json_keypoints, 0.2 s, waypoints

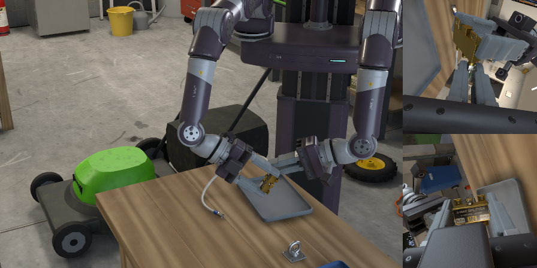R 523 -72 105, -2 85 -52, 17 -51 -84, 54. L 472 -62 121, 3 -93 -36, 12 -36 93, 12. Camera 1724 68 818, -87 -22 -43, -24 97 -2
{"right": {"points": [525.9, -174.4, 168.0, 517.0, -53.4, 136.1, 529.4, -91.3, 74.0]}, "left": {"points": [468.4, 49.5, 164.3, 473.9, -67.9, 135.4, 470.1, -56.7, 106.2]}}

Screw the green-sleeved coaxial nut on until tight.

{"right": {"points": [525.4, -174.4, 168.6, 517.2, -56.0, 132.0, 528.0, -89.2, 78.2]}, "left": {"points": [472.2, 38.3, 186.7, 474.2, -68.6, 131.3, 470.7, -58.1, 114.5]}}
